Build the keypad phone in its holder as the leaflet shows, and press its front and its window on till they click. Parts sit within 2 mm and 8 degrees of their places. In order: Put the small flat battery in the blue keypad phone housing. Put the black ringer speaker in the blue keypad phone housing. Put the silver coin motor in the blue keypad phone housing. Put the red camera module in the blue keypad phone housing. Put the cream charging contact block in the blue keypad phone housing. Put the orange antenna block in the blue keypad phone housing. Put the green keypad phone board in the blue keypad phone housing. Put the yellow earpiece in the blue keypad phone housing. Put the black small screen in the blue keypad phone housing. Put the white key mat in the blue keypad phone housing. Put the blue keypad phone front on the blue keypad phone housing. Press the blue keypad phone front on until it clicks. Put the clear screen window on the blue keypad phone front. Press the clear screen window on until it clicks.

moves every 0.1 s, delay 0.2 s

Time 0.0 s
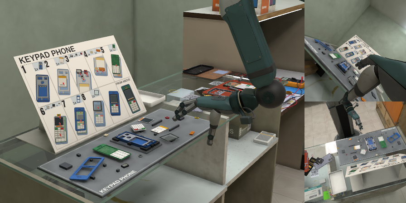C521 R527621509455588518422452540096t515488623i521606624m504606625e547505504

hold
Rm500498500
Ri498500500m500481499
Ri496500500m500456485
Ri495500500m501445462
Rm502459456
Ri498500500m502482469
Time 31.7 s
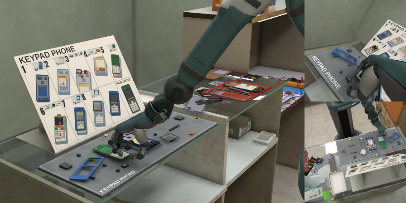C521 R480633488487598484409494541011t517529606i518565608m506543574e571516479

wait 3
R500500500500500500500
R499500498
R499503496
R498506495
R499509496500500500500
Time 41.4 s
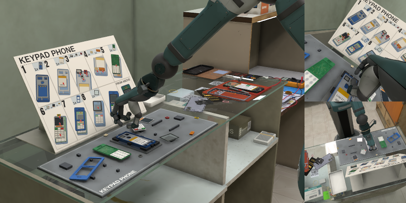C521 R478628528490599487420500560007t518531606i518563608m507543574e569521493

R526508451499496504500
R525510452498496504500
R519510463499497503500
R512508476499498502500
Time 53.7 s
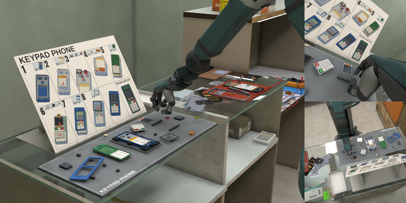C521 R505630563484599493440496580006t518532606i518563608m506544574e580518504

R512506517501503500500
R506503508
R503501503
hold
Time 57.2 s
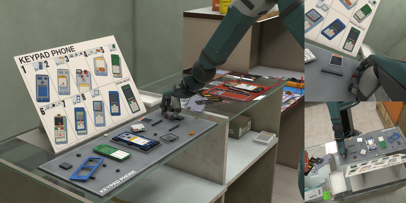C521 R511639573481598494450495586001t518534606i519556608m506544567e579523511

R499488499t500501499m500500501
R497485497t500502499
R491486490500497500500m500500502
R485488482500495500500
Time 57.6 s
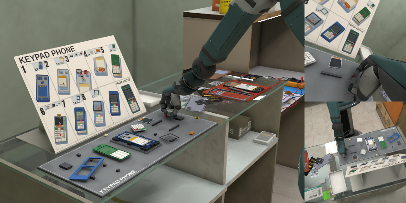C521 R511635572480598494450495586001t518534606i519556608m506544566e580521510

R477492471500492499500
R470496463501489499500
R465499458501488499500
R464500457500488499500
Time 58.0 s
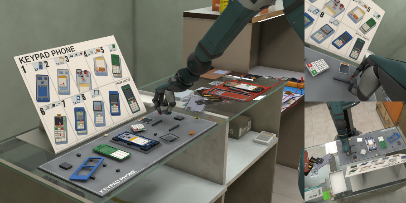C521 R505631566481598493444495583001t518535606i519556608m506544568e580519505

R464501456500488499500
R465501456501488500500t500503499i500497499
R467503459501489500500m500500499
R471504465500491500500i501496498m500500498
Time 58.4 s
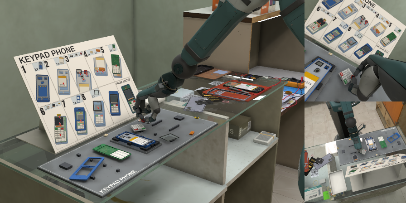C521 R491631549485598491431495572001t518535606i519556608m506544568e574519500

R480505474500493500500t501504499
R487503483500496500500m500500498
R494502491t500503499i500497499m500500499
Rm500500501
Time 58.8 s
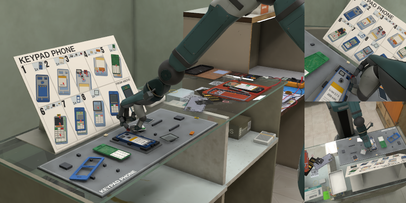C521 R480632535486599491422495562001t518535607i519556608m506544566e569522496

Rm500500502
hold
hold
hold
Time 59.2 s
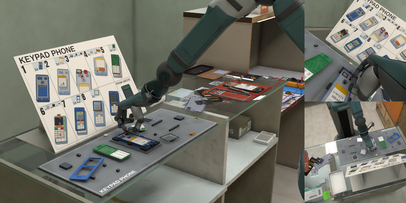C521 R478633532486599490421495561000t517535607i518556609m506544567e568522495

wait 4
R500501500
R500503500
R500504500
R500504500
R500504500
hold
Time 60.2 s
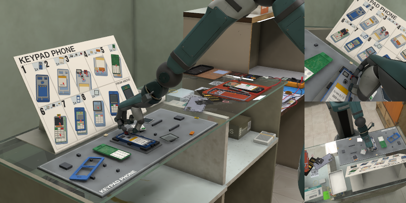C521 R478634532486599490421495561000t517535607i518556609m506544567e568523495

hold
hold
Rt500501499i500499499
Rt500499500i500499500
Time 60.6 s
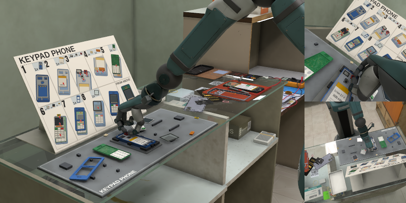C521 R478635532486599490421495561000t517535607i518556608m506544567e567523495

Rt500498500i500502500
Rt500495501i499504500
Rt500498500
hold
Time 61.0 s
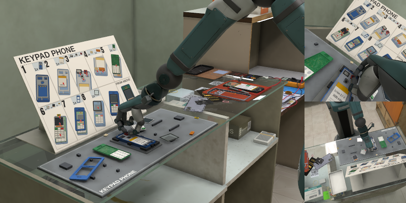C521 R478635532486599490421495561001t517534607i519556608m506544567e567523495

Ri500501500
hold
hold
hold
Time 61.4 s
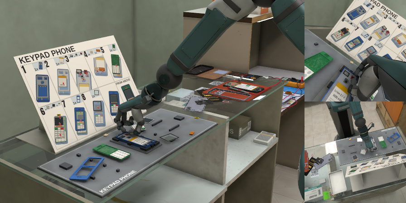C521 R478635532486599490421495561005t517532607i518560608m506544567e567523495

R500498500
R500495500
R500491500i500502500m500500502
R501488501500500499500m500499504
R502487503500500498500m500499505
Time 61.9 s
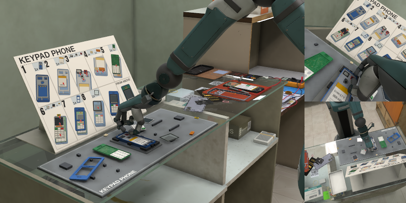C521 R478634532486599490421495561005t517532607i518560608m506544567e567523495

R502488504499500497500m500500504
R502492504499500496500m500500503
R502496504t500501500
R501499503500500498500
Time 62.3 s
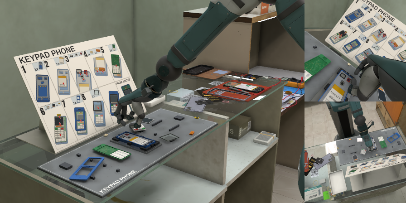C521 R479629533489599490421497561006t517532607i518562608m506543572e570521494

hold
R500500500
R500500500500500500500
R500500500
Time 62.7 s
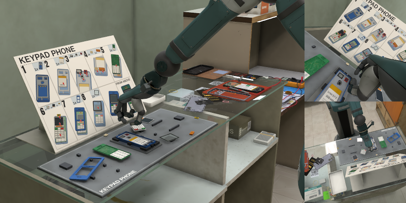C521 R480628534492599489420500561005t517533607i518562608m506543574e570521495

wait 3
R499499500501499500500t500498499i500500499
R496499500502497499500
R492499500504494499500t500499500
R488500501506491498500
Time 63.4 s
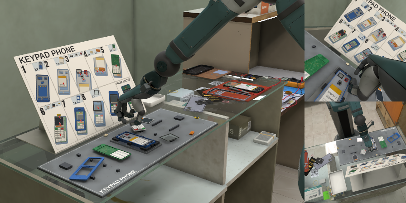C521 R480628534492599489420500560005t517533606i518562608m506543574e570521495

R485500501508488498500
R483502501509487498500
R482502501509487498500
R482503501509487498500
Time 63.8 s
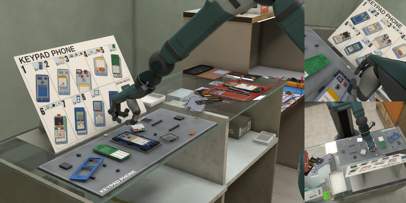C521 R475628535495600496413498550006t517532606i518562608m506543574e567523495

R482503501510487498500
R483504501510487498500
R485505501509488498500
R487507500508490498500
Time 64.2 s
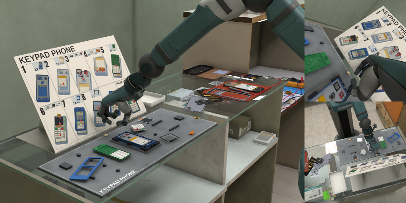C521 R468629536498600509405495532006t517532606i518562608m506543574e563527496

R490507500505493499500
R494505500503496500500
R497502500502498500500
hold
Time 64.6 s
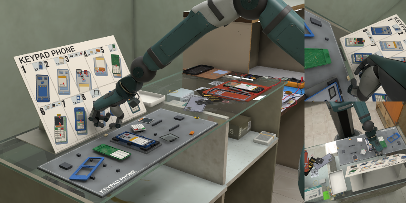C521 R462632537499598520402495517006t517532606i518562608m506543574e559531496

hold
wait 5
R501501500499501500500
R501503500498503500500
R500507501497503500500
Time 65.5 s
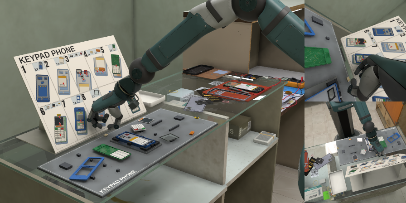C521 R461632537498598521401495515006t517532606i518562608m506543574e558531496

R500510501498503500500
R500512500
R500511500499501501500
R500509500
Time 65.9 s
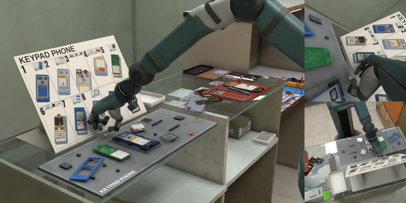C521 R462635537499598518402495519006t517532606i518562608m506543574e557533497

R500505500500500500500
hold
hold
R500496500
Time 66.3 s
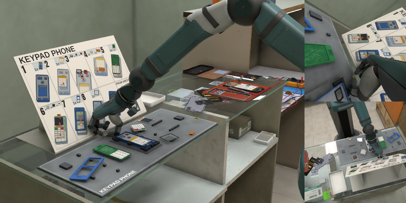C521 R462638537499598518402495520006t517532606i518562608m506543574e556534497

R501491500
R505484501499502500500
R510480504497505500500
R518478507494509500500
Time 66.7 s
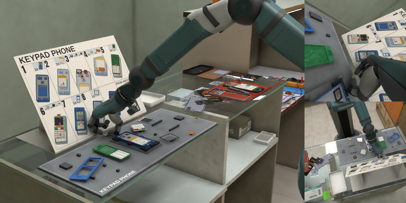C521 R462637537499598518402495520006t517532606i518562608m506543574e557534497

R525477510492513500500
R530480512491515500500
R529485511492514501500
R522493509494511500500
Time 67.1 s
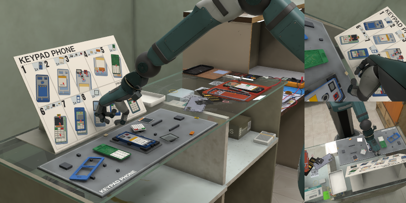C521 R469628539500599510405497532006t517532606i518562608m506543574e563527497

R513497506496507500500
R506500504498504500500
R503500502
hold
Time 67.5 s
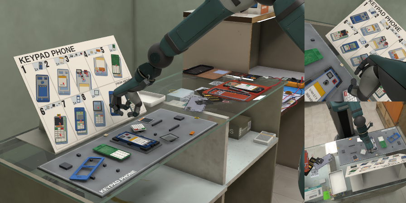C521 R477624542500600501411499546006t517532606i518562608m506543574e569522497

R500500500
hold
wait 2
R497500499501498499500
R494501498502496499500
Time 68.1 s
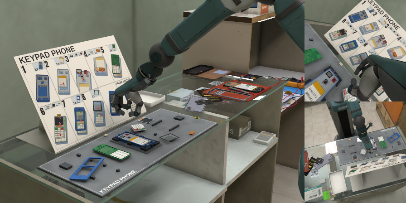C521 R478624542500600500412500548006t517532606i518562608m506543574e570522497

R488503495504493500500
R482505493507489500500
R477508491509486499500
R474511490510485499500
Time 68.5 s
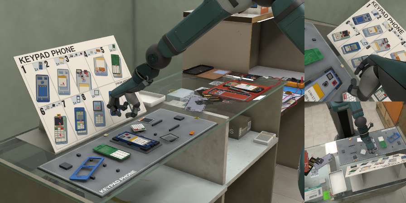C521 R475625541500600505409499541006t517532606i518562608m506543574e568523497

R476512490509486500500
R479513491508488500500
R485510494506491500500
R491508496504494500500
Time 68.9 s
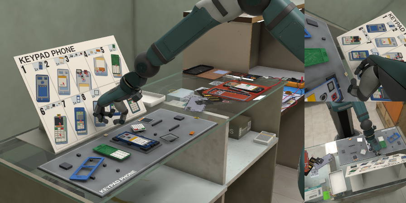C521 R466629538500599516403496523006t517532606i518562608m506543574e562528496

R496504497
hold
R500500500
hold
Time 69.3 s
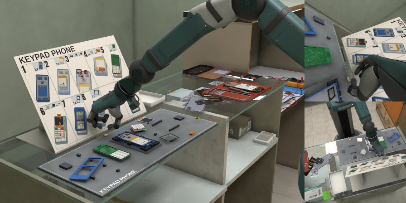C521 R461632537498597523401495513006t517532606i518562608m506543574e558531496

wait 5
R500503500499501500500
R501507501
R501511501499501500500
R501512500
R500511500
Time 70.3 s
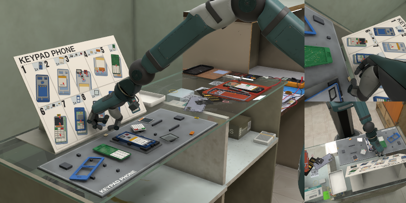C521 R462634537498598522401495514006t517532606i518562608m506543574e558532496

R500508500
R500504500
hold
R500500500
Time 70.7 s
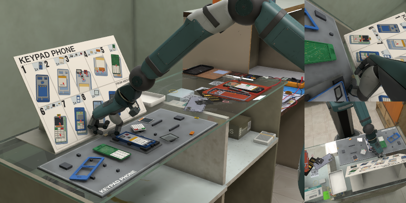C521 R462638537499598521401495515006t517532606i518562608m506543574e556534497

hold
Rt500505500i500495500
R499500500
R498500501i500495500
Ri500495500
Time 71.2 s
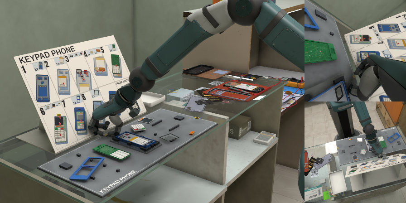C521 R462638537498598521401495515002t517534606i518560608m506543574e556534497

Rt500498499i500499499
Rt501500498i501498498m500500498
Rt501501498m500500497
Rt501503499i501498500m500500497
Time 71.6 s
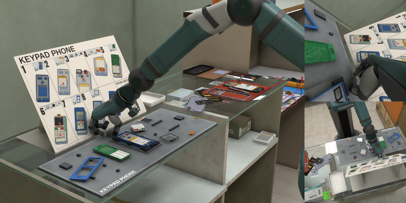C521 R461638537499598521401495515000t517535606i519557608m506543574e556535497

Ri500498500m500500497
Rm500500497
Rt500503499i500497499m500500497
Rm500500497
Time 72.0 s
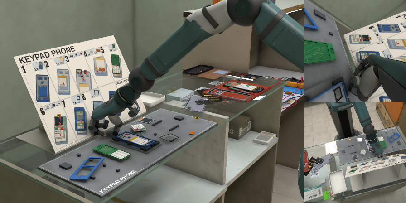C521 R461638537498598521401495515000t518535606i519556607m506543570e556535497

Rm500500497
hold
hold
R500497500m500501499
R501493500
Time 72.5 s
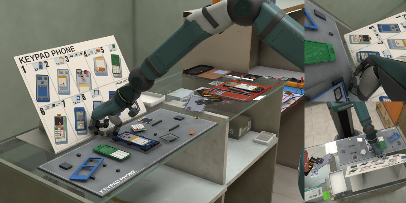C521 R461638537498598521401495515000t518535606i519556608m507543566e556535497

R505487501500501500500
R512484503
R524484505500503500500
R534486507500504500500
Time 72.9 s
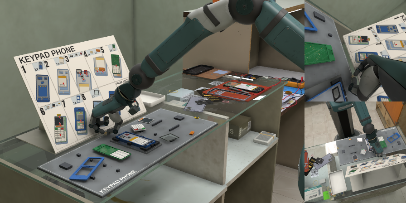C521 R462635537499598521401495515000t518535606i519556608m507544565e557533497

R544490510500505500500
R550495511500506500500
R551499512500506500500
R550502511500506499500
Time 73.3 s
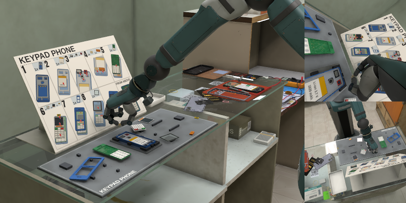C521 R475630540499598521402495520000t518535606i519556608m507544565e566524496

R545507511500506499500
R536512509499505499500
R523515506500504499500
R513517504
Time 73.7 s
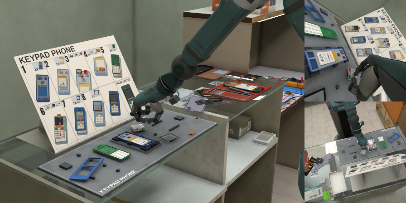C521 R495631544501598522404494529000t518535606i519556608m507544565e576517496

R506514503500501500500
R502510502499502500500
R500505501495506502500
R500502501491512504500
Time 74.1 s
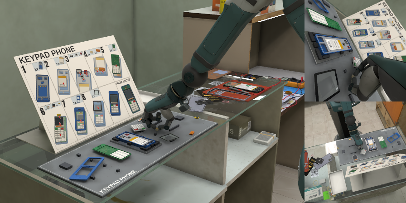C521 R502637545502598521405495532000t518535606i519556608m507544565e576518498

R501501501487517506500
R501501501486521508500
R502501501486522510500
R502501501487521511500
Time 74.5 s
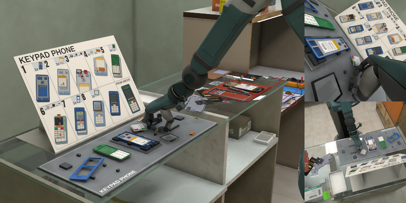C521 R502638545499600510412495547000t517535606i519556608m507544565e576519499

R501501501488519510500
R501501501490516509500
R501501501495509506500
hold
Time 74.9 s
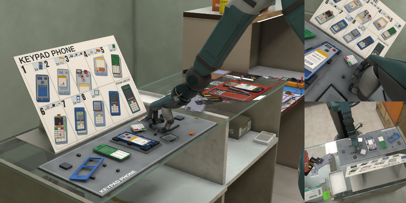C521 R502638545485599493431495572000t517535606i519556608m507544565e576519500

hold
R500501500500500500500t501503499i500496498
hold
hold
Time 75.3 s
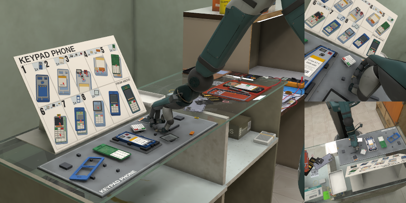C521 R502638545479597490438495578000t517535606i519556608m507544565e576519500

Ri500497498
hold
hold
R500497500t500502500i500497499
R500493500i500498499m500500502
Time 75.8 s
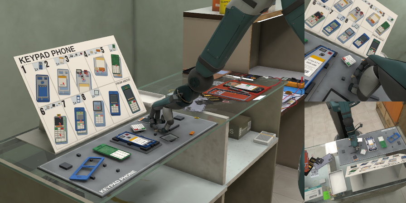C521 R502638545479597490438495578000t518535606i519556608m507544565e576519500

R500488499
R499486497m500500502
R497486490500498500500m500500502
R494489481500496500500
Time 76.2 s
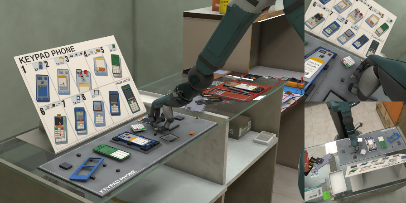C521 R502637545479597490438495578000t518535607i519556608m507544566e578517499

R491493470500493499500
R489497462500491499500
R487499458500490500500
R486501456500490500500
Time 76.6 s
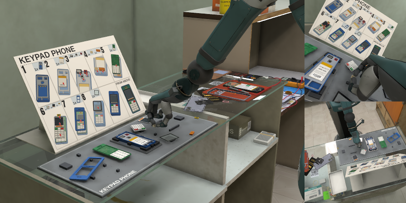C521 R500631539479597489435495575000t518535607i519556608m507544568e580515495

R487503459500491500500
R489504464500492500500
R492504474500494500500
R494504483
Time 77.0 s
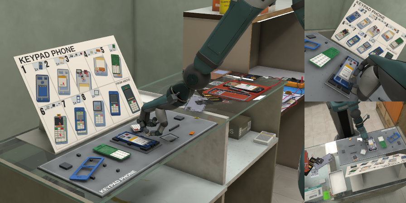C521 R495631522482597487425495565000t518535607i519556608m507544568e578514489

R497503491499499500500
hold
hold
hold
